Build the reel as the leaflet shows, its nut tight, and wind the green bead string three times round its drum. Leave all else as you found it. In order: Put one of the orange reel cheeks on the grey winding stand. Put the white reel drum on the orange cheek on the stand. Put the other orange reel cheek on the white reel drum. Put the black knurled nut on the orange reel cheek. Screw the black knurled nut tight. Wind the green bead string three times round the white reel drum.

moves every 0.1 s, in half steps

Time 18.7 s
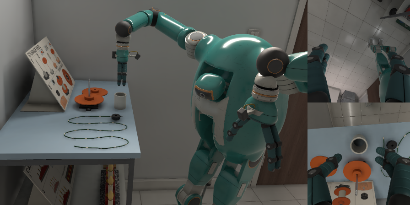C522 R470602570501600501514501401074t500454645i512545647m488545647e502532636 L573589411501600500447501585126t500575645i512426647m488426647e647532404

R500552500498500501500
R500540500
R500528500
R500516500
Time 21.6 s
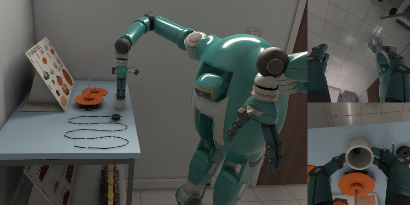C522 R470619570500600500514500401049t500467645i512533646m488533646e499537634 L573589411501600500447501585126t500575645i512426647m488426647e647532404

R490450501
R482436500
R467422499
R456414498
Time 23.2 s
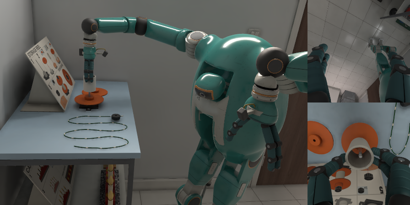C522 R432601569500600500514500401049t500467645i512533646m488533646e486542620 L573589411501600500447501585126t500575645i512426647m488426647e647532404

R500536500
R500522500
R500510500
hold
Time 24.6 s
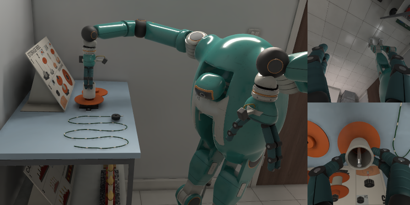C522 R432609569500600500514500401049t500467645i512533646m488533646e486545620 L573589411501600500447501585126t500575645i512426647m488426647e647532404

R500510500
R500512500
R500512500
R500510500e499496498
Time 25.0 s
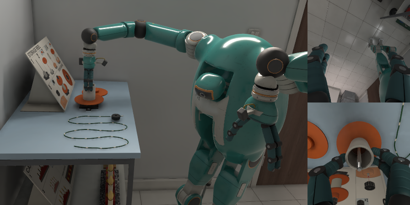C522 R432612569500600500514500401049t500467645i512533646m488533646e486546620 L573589411501600500447501585126t500575645i512426647m488426647e647532404

R500510500
R500510500
hold
hold
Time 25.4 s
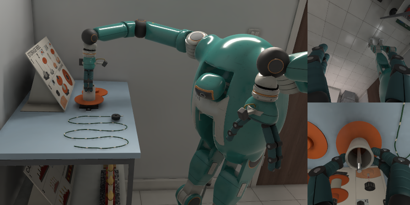C522 R432612569500600500514500401049t500468645i512533646m488533646e486546620 L573589411501600500447501585126t500575645i512426647m488426647e647532404

R498500501500500500500
hold
hold
hold
R500502500t500524493i500480496m500480496
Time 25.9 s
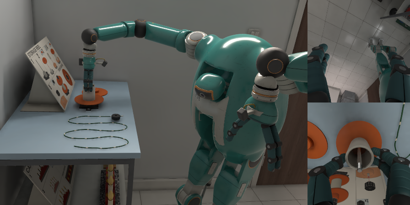C522 R432612569499600500514500401049t500467645i512533646m488533646e486546620 L573589411501600500447501585126t500575645i512426647m488426647e647532404

Rt500510498i500491499m500492499
Rt500499500i500501500m500501500
Rt500498500i500502500m500502500
Rt500498500i500503500m500503500
Rt500497500i500503500m500503500
Rt500494500i500504500m500505500
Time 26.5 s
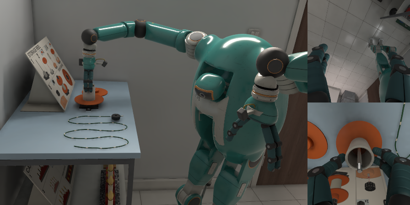C522 R432612569500600500514500401056t500464645i512537647m488537647e486546620 L573589411501600500447501585126t500575645i512426647m488426647e647532404

Rt500495500i500503500m500503500
hold
hold
hold
R500488500502500499500
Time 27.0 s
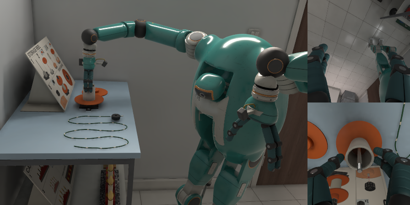C522 R432612569500600500514500401063t500459645i512539647m488539647e486546620 L573589411501600500447501585126t500575645i512426647m488426647e647532404

R502472499
R501450502
R500432506
R491432529
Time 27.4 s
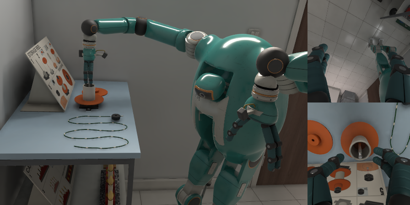C522 R431600570500600500514500401063t500459645i512539647m488539647e486543620 L573589411501600500447501585126t500575645i512426647m488426647e647532404

R482446561
R473466585
R471488594
R475510596
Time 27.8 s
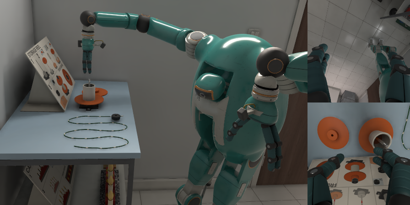C522 R426595588500600500514500401063t500459645i512539647m488539647e490540625 L573589411501600500447501585126t500575645i512426647m488426647e647532404

R484526594
R499550578
R513574558
R521586545
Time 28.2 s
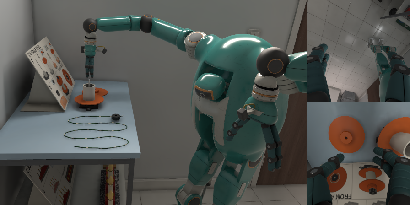C522 R426605602500600500514500401063t500459645i512539647m488539647e494540631 L573589411501600500447501585126t500575645i512426647m488426647e647532404

R523586541
R517572541
R510558539
R503542534e504504505
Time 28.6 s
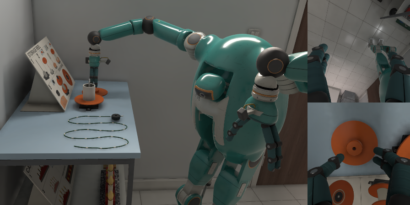C522 R430622612500600500514500401063t500459645i512539647m488539647e497542634 L573589411501600500447501585126t500575645i512426647m488426647e647532404

R501530526e501502502
R499516514500498500500e499500498
hold
R498500501500500500500
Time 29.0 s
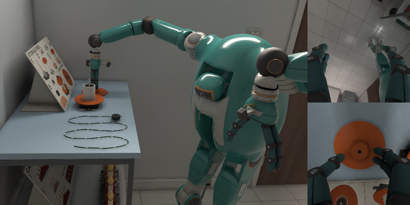C522 R430625615500600500514500401063t500459645i512539647m488539647e497542634 L573589411501600500447501585126t500575645i512426647m488426647e647532404

hold
hold
R500508497
R500518497
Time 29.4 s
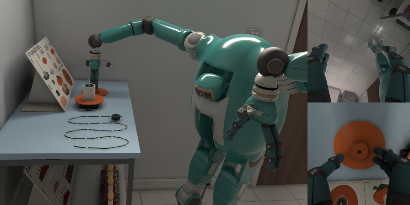C522 R430626614500600500514500401063t500459645i512539647m488539647e497543634 L573589411501600500447501585126t500575645i512426647m488426647e647532404

R499526498
R500530500
R500526500
R500518500
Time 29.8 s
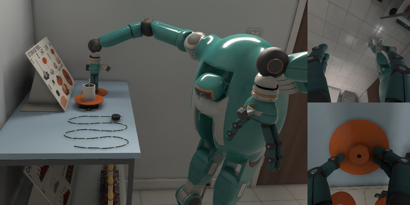C522 R429631614501600500514500401063t500459645i512539647m488539647e496545634 L573589411501600500447501585126t500575645i512426647m488426647e647532404

R500508500498500501500
hold
hold
Rt500503500i500498500m500498500
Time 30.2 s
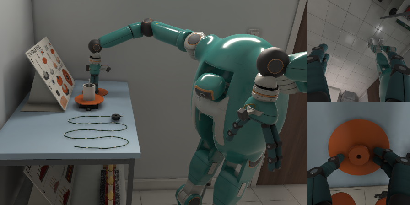C522 R429632614500600499514499401063t500459645i512539646m488539646e496545634 L573589411501600500447501585126t500575645i512426647m488426647e647532404

Rt500511500i500489500m500489500
Rt500512500i500488500m500488500
Rt500512500i500488500m500488500
Rt500502500i500499500m500498500
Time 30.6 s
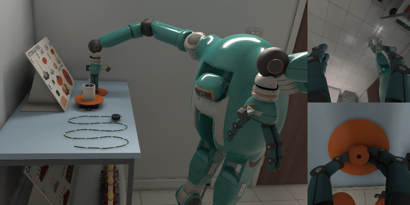C522 R429632614500600499514499401041t500470645i512529647m488528647e496545634 L573589411501600500447501585126t500575645i512426647m488426647e647532404

Rt500511497i500493498m500493498
Rt500521493i500485496m500486496
Rt500525490i500481494m500482494
Rt500524491
R500502500t500526490i500478494m500479494
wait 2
R500486500
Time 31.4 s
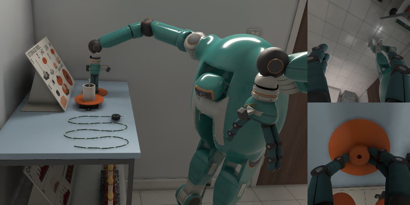C522 R429632614500600499514499401038t500473644i512528646m488527646e496546634 L573589411501600500447501585126t500575645i512426647m488426647e647532404

R500468497
R499446487
R500432473
R503420458
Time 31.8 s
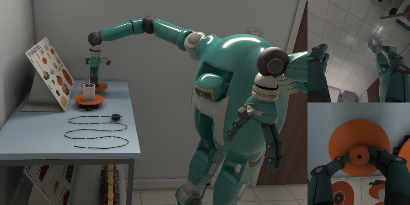C522 R430620610500600500514500401038t500473644i512528646m488527646e497542634 L573589411501600499447501585126t500575645i512426647m488426647e647532404

R502410448
R497406444
R490408445
R477418446
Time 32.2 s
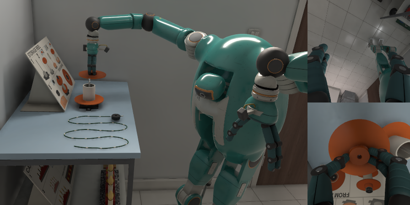C522 R428600599500600500514500401038t500473644i512528646m488527646e496538632 L573589411501600499447501585126t500575645i512426647m488426647e647532404

R468430445
R488458425502500499500
R515482407e475502469
R526496405e482498473
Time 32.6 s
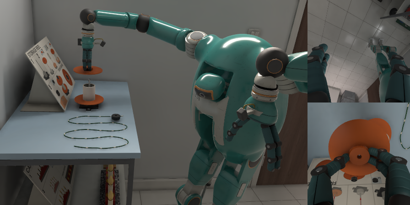C522 R427592582500600501514501401038t500473644i512528646m488527646e489539624 L573589411501600500447501585126t500575645i512426647m488426647e647532404

R527500415
R520510435
R513522454
R507524475
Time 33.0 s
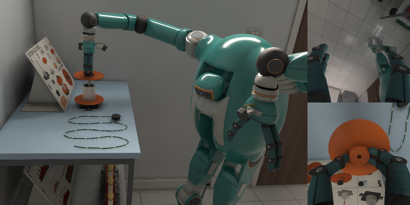C522 R431595569500600501514501401038t500473644i512528646m488527646e486540620 L573589411501600500447501585126t500575645i512426647m488426647e647532404

R502518493
R501510502
hold
R500500500
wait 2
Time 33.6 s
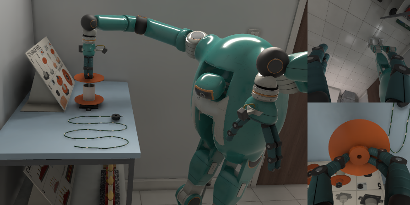C522 R432597569500600500514500401038t500473644i512528646m488527646e486541620 L573589411501600500447501585126t500575645i512426647m488426647e647532404

R500504500
R500508497500502500500
R500512497
R500510500
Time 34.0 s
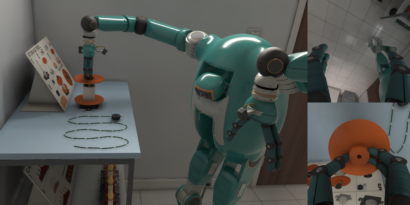C522 R431598569500600500513500401038t500473644i512528646m488527646e486542619 L573589411501600500447501585126t500575645i512426647m488426647e647532404

R500510500
R500510500
R500512500
R500510500
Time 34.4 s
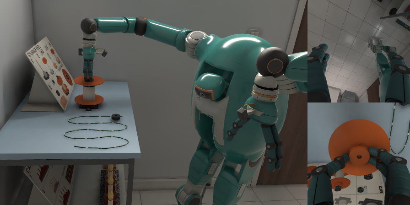C522 R431601569500600500513500401038t500473644i512528646m488527646e486543620 L573589411501600500447501585126t500575645i512426647m488426647e647532404

R500510500
R500510500
R500510500
R500510500
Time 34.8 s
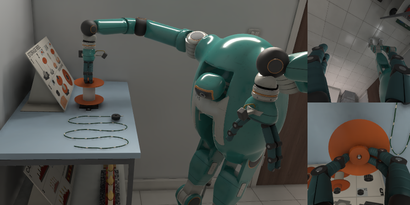C522 R432603569500600500513500401038t500473644i512528646m488527646e486543620 L573589411501600500447501585126t500575645i512426647m488426647e647532404

R500510500
R500510500
R500510500
R500510500
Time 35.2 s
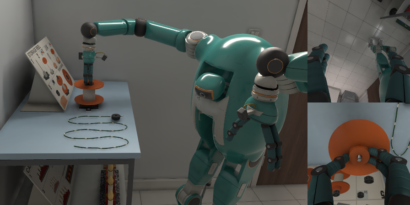C522 R432605569500600500513500401038t500473644i512528646m488527646e486544620 L573589411501600500447501585126t500575645i512426647m488426647e647532404

R500512500
R500510500
R500512500
R497500500500500500500
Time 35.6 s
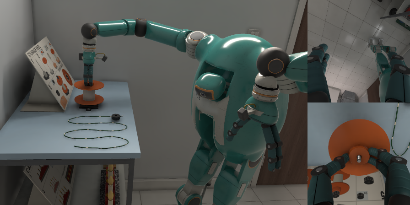C522 R432606569500600500513500401038t500472644i512527646m488527646e486545620 L573589411501600500447501585126t500575645i512426647m488426647e647532404

R500498500
R500498500
hold
hold
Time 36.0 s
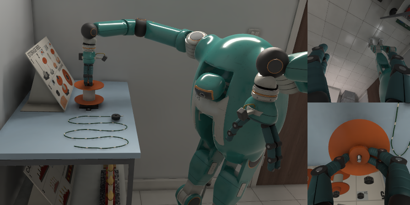C522 R432606569500600500513500401038t500473644i512528646m488527646e486544620 L573589411501600500447501585126t500575645i512426647m488426647e647532404

hold
Rt500525491m500480494
R500498500t500512497i500490498m500490498
Rt500499500i500500501m500500501
Rt500498500i500501500m500501500
Rt500498500i500503500m500502500
Rt500497499i500504499m500504499
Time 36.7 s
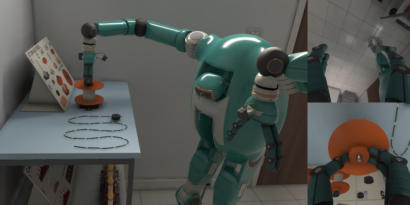C522 R432606569500600500513500401043t500470645i512530647m488529647e486544620 L573589411501600500447501585126t500575645i512426647m488426647e647532404

Rt500495500i500506500m500507500
Rt500495501
hold
hold
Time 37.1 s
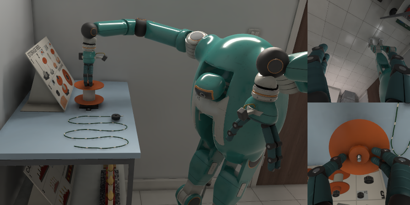C522 R432606569500600500513500401054t500464645i512535647m488535647e486544620 L573589411501600500447501585126t500575645i512426647m488426647e647532404

Rt500499500
R500488500
R500470500
R513454502
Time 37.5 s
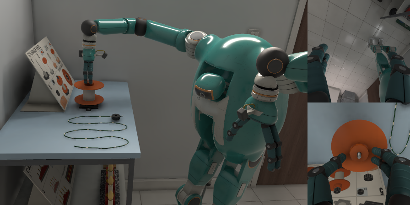C522 R432601569500600500513500401055t500463645i512535647m488535647e486543620 L573589411501600500447501585126t500575645i512426647m488426647e647532404

R532444504
R559454507501490502500
R585476506500478500500
R590502485502466499500
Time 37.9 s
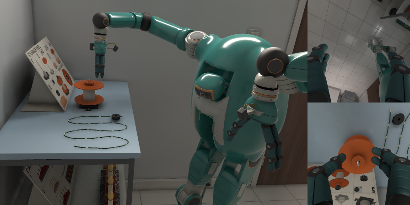C522 R443594570499600500521500402055t500463645i512535647m488535647e492538627 L573589411501600500447501585126t500575645i512426647m488426647e647532404

R578518456502454499500
R560530429502442499500
R546536412500434497500
R536538407499426498500e457530445
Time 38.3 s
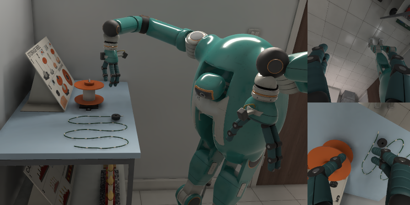C522 R457599556499600501558501419055t500463645i512535647m488535647e489541624 L573589411501600500447501585126t500575645i512426647m488426647e647532404

R535540409500420500500e459530440
R534550420500420500500e463536442
R533566434500422500500e471542451
R527570455500428500500
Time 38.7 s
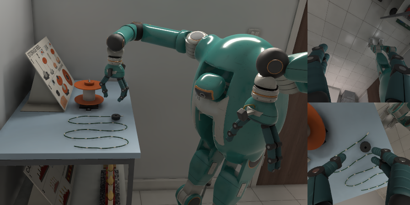C522 R466612538499600500596501472055t500463645i512535647m488535647e481548612 L573589411501600500447501585126t500575645i512426647m488426647e647532404

R522566473500436500500
R515556484500444500500
R511542491500452500500
R506524495500466500500
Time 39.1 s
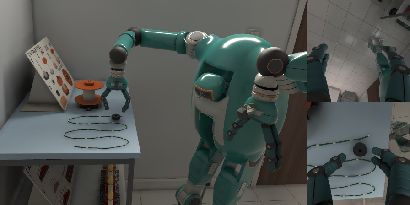C522 R469623535499600500599501511055t500463645i512535647m488535647e479555608 L573589411501600500447501585126t500575645i512426647m488426647e647532404

R503510497
hold
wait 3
R498502501
R498504501
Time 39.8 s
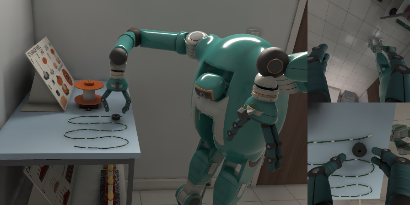C522 R469624534499600500599501514055t500463645i512535647m488535647e479556608 L573589411501600500447501585126t500575645i512426647m488426647e647532404

hold
hold
R502502499
R503510500
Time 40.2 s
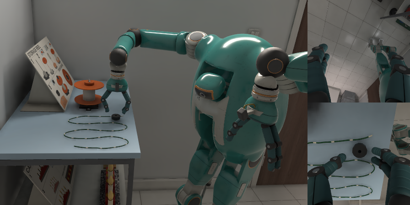C522 R469624534499600500599501514055t500463645i512535647m488535647e479556608 L573589411501600500447501585126t500575645i512426647m488426647e647532404

R504520499
R503528497
R502530499
R500526500
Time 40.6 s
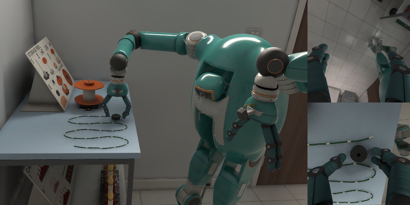C522 R469629534499600500599501514055t500463645i512535647m488535647e479559607 L573589411501600500447501585126t500575645i512426647m488426647e647532404

R500516500499500498500
R500506500
hold
hold
Rt500508500i500492500m500492500
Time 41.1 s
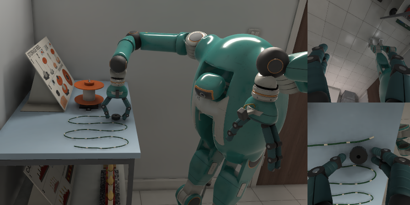C522 R469632534500600500599500514055t500464645i512535647m488535647e479560607 L573589411501600500447501585126t500575645i512426647m488426647e647532404

Rt500512500i500488500m500488500
Rt500512500i500488500m500488500
Rt500509500i500492500m500492500
Rt500507498i500494499m500494499
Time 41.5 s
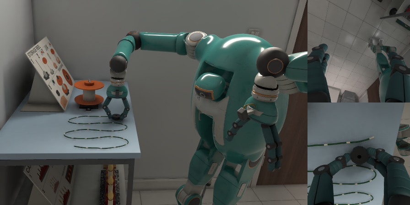C522 R469632534500600500599500514032t500475646i512525647m488524647e479560607 L573589411501600500447501585126t500575645i512426647m488426647e647532404

Rt500516494i500487496m500488496
Rt500525489i500479492m500481493
Rt500525489i500478492m500481493
Rt500526489i500477492m500480493
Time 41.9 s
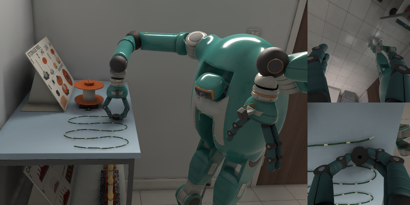C522 R469632534500600500599500514028t500478645i512523646m488522646e479560607 L573589411501600500447501585126t500575645i512426647m488426647e647532404

hold
hold
R500486500500496500500
R497470503500494500500
R489452509500494500500
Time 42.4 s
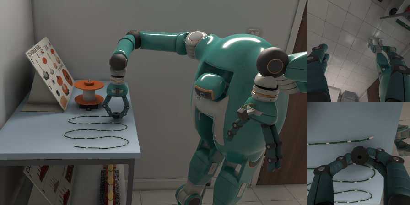C522 R469630534500600500599500516028t500478645i512523646m488522646e479558608 L573589411501600500447501585126t500575645i512426647m488426647e647532404

R482438519500494500500
R470426529500494500500
R461420537500494500500
R455418539500494500500
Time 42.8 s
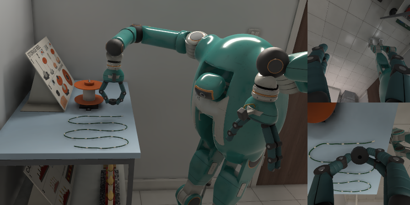C522 R463613540500600499598501520028t500478645i512523646m488522646e481550613 L573589411501600500447501585126t500575645i512426647m488426647e647532404

R452422542500494500500e515456524
R444436551502494499500
R435452559502494499500
R429464565500494500500
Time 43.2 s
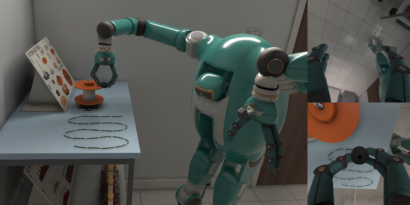C522 R453600549500600500597500524028t500478645i512523646m488522646e485543618 L573589411501600500447501585126t500575645i512426647m488426647e647532404

R427472566500494500500
R432476562
R440480553501494502500
R453492541501494502500
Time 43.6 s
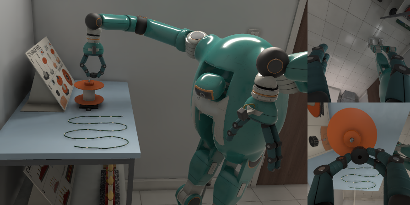C522 R438594563501600500596500528028t500478645i512523646m488522646e486542620 L573589411501600500447501585126t500575645i512426647m488426647e647532404

R465508530501494502500
R480516517501494502500
R494516505500494500500
R500510500
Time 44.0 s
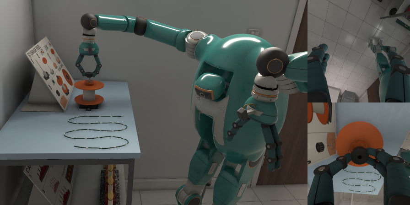C522 R431596568500600500594500533028t500478645i512523646m488522646e486543619 L573589411501600500447501585126t500575645i512426647m488426647e647532404

hold
hold
hold
R502504499
R500508497
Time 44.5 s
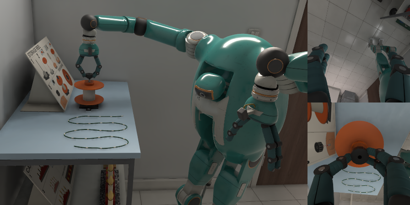C522 R432597568500600500594500534028t500478645i512523646m488522646e486543619 L573589411501600500447501585126t500575645i512426647m488426647e647532404

R500510497
R500510500
R500510500
R500510500
